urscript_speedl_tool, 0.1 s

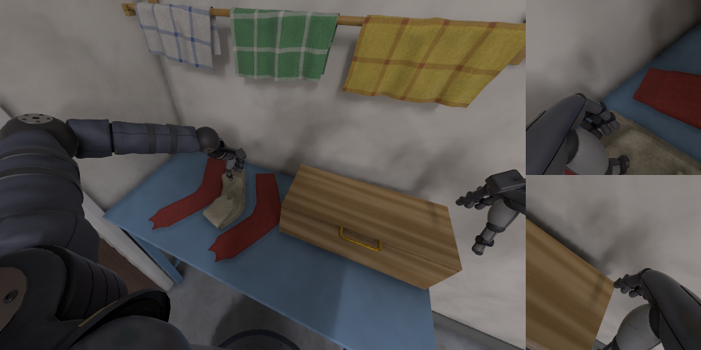R 425 356 217, 0 100 0, 42 0 91, 96, tips 15 -12 123, 21 106 124, 4 106 125, -13 107 122, -28 104 102. L -106 526 534, -3 100 -7, -43 -8 -90, 36, tips 15 -21 125, 21 -72 125, 4 -73 125, -12 -73 122, -28 -75 109. Base. Head 25 45. Camera 589, 0 71 71, 100 0 0

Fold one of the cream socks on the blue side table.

speedl(in_tool([0.000, 0.000, 0.000, 0.00, 0.00, 0.00]), a=5) # right
rq_move(0) # right
set_thumb([0.000, 0.000, 0.000]) # right
set_index([0.000, 0.000, 0.000]) # right
set_middle([0.000, 0.000, 0.000]) # right
set_ring([0.000, 0.000, 0.000]) # right
set_little([0.000, 0.000, 0.000]) # right
speedl(in_tool([-0.034, -0.035, 0.045, 0.15, 0.01, -0.03]), a=5) # left
rq_move(158) # left
set_thumb([0.000, 0.000, 0.000]) # left
set_index([0.000, 0.000, 0.000]) # left
set_middle([0.000, 0.000, 0.000]) # left
set_ring([0.000, 0.000, 0.000]) # left
set_little([0.000, 0.000, 0.000]) # left
set_base([0.000, 0.000, 0.00])
set_head([0.00, 0.00])
